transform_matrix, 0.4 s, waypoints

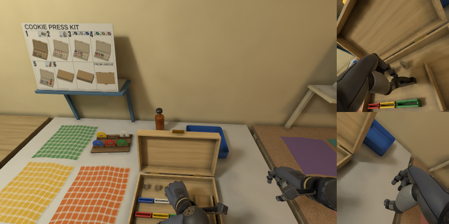R 382 -371 152, -1 0 -100, 100 0 -1, 27, tips 15 18 124, 15 76 125, 6 44 75, -10 40 66, -22 39 59. L 378 -25 60, 11 14 -98, -96 -23 -14, 0, tips 17 -35 125, 19 -56 127, 6 -45 63, -10 -43 56, -22 -42 51. Base. Head 1 38. Camera 136 2 689, 79 2 -62, 3 -100 0
right matrix: 0.000 1.000 -0.006 0.382 1.000 0.000 0.003 -0.371 0.003 -0.006 -1.000 0.152; gripper: 0.027; thumb: 0.015 0.018 0.124; index: 0.015 0.076 0.125; middle: 0.006 0.044 0.075; ring: -0.010 0.040 0.066; little: -0.022 0.039 0.059
left matrix: 0.251 -0.962 0.110 0.378 -0.962 -0.234 0.143 -0.025 -0.112 -0.142 -0.984 0.060; gripper: 0.000; thumb: 0.017 -0.035 0.125; index: 0.019 -0.056 0.127; middle: 0.006 -0.045 0.063; ring: -0.010 -0.043 0.056; little: -0.022 -0.042 0.051
base: 0.000 0.000 0.000
head: 0.026 0.667

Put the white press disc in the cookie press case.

right index: 0.015 0.075 0.125; little: -0.021 0.039 0.059
left matrix: 0.251 -0.962 0.110 0.378 -0.961 -0.234 0.144 -0.025 -0.112 -0.142 -0.983 0.060; gripper: 0.012; thumb: 0.016 -0.027 0.125; index: 0.015 -0.066 0.125; middle: 0.006 -0.043 0.073; ring: -0.010 -0.041 0.063; little: -0.022 -0.040 0.056
